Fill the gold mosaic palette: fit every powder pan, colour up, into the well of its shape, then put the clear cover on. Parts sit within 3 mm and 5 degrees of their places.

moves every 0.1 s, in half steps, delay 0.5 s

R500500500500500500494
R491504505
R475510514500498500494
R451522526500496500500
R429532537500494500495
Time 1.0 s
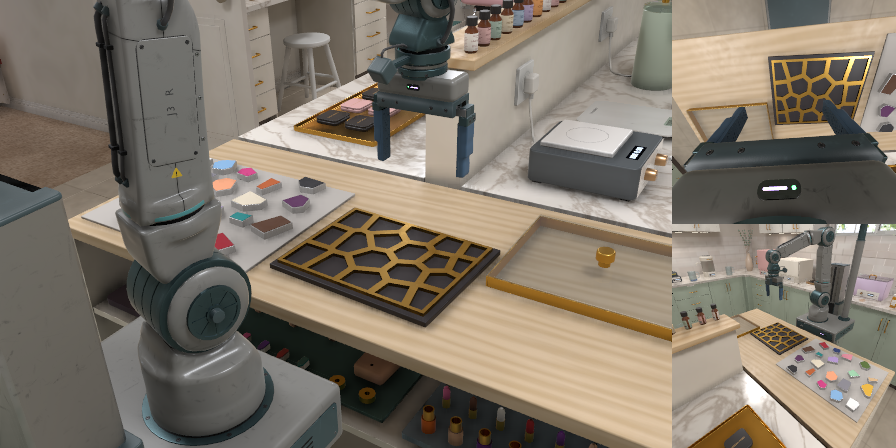C528 R527599468500600500418500557110e457516420

R413540546500492500500
R402544552500492500494
R399544554500492500500
R398546556501490502494
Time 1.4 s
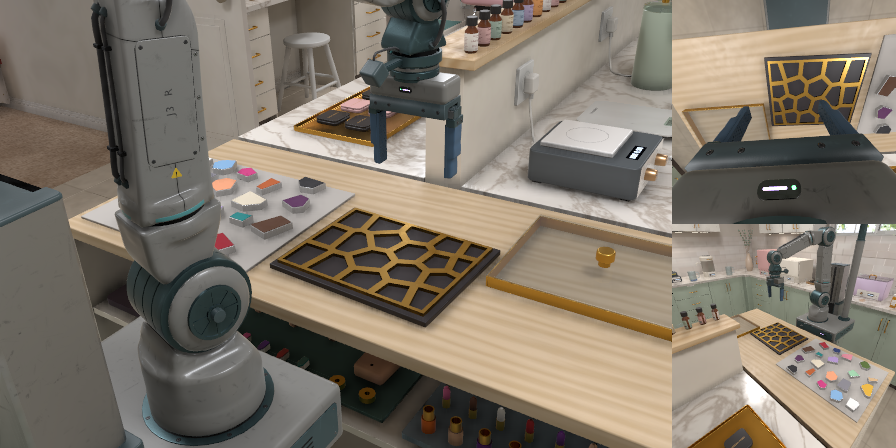C528 R523601470500600500418500557098e456516420

R398546556501490502500
R399546554501492502494
R398546553501492502500
R398546553501490502494
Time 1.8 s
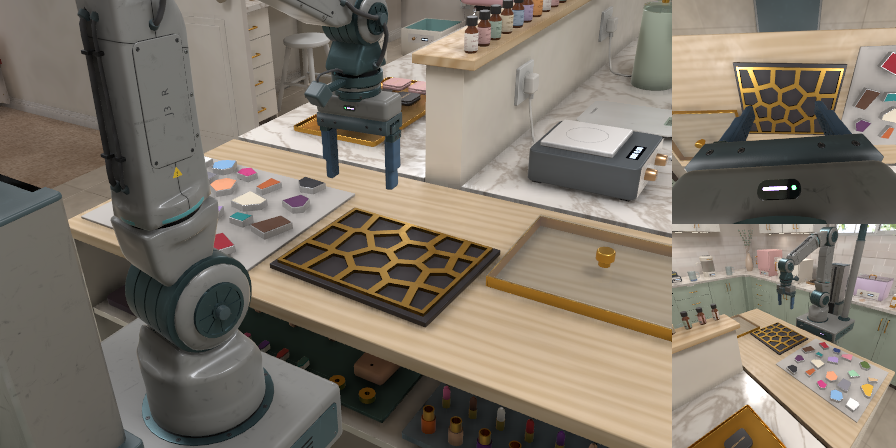C528 R503610481500600499415500552087e453516418

R398546556501490502500
R398546556501492502494
R398546556501492502500
R398544556501492502495
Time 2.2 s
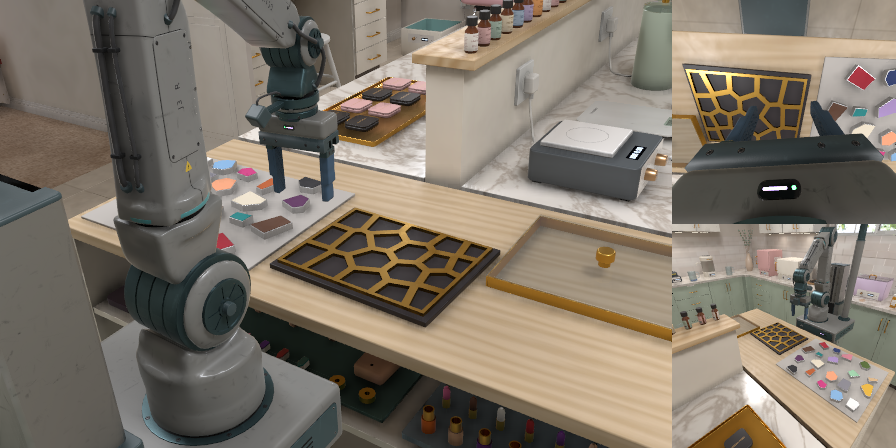C528 R478621494500600499411500545075e454516424

R399544554501492502500
R404542553501492502494
R414538547501492502500
R430532538501494502500
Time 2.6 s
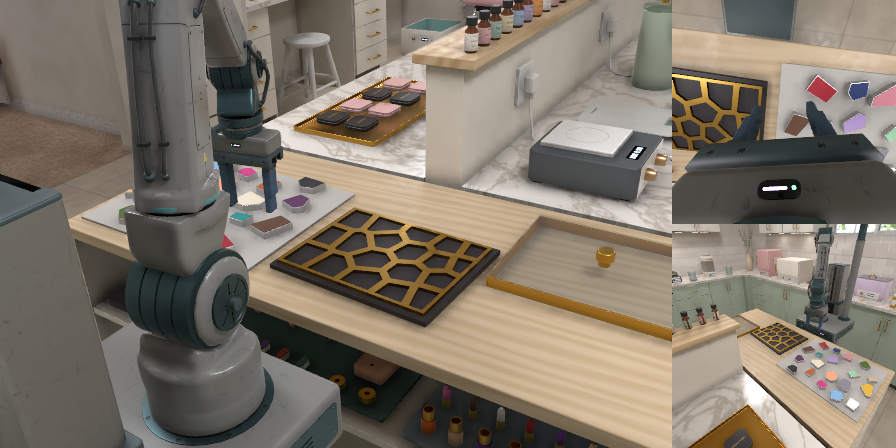C528 R459630505500600499408500540063e457517433

R451522526500496500500
R472512516500496500500
R487506509
R495502504
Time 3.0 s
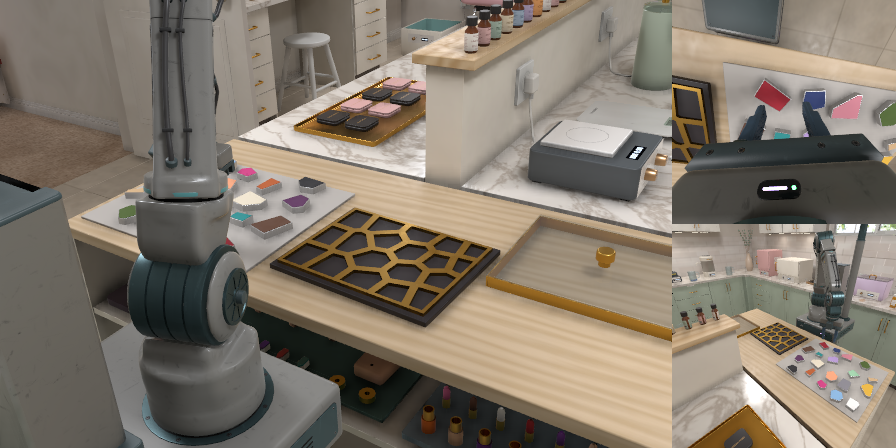C528 R437640517500600499406500534052e458522451

hold
hold
R502512499
R503524500
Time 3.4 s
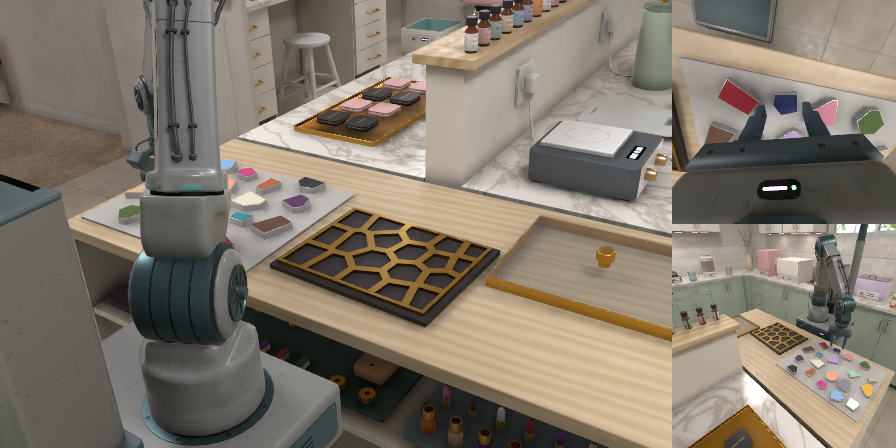C528 R428644522500600499405500531052e456527462

R501528502
R501524502
R500516500
R500508500501500502460
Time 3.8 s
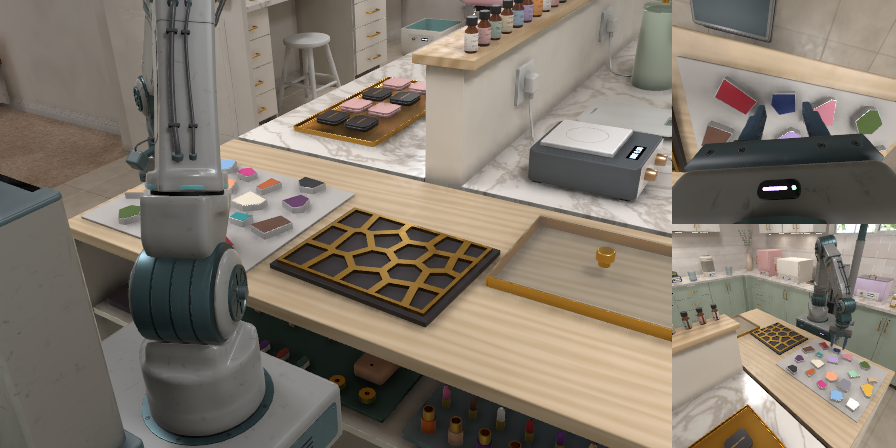C528 R427645522500600500405500531052e456527463

R500502500501500502460
R500500500500500500460
R500500500
R500498500
